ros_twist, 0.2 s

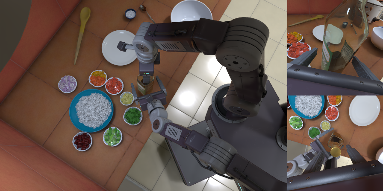R 294 -431 291, 0 0 -100, -38 -92 0, 70. L 293 -441 97, -8 -86 -50, -100 9 0, 110. Camera 422 -152 1144, -9 -22 -97, -92 38 0

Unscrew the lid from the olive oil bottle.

right_twist: {linear: {x: 0.001, y: -0.001, z: -0.014}, angular: {x: 0.00, y: 0.00, z: 0.00}}
right_gripper: {position: 0.070}
left_twist: {linear: {x: -0.005, y: -0.019, z: -0.011}, angular: {x: 0.00, y: 0.00, z: 0.00}}
left_gripper: {position: 0.110}
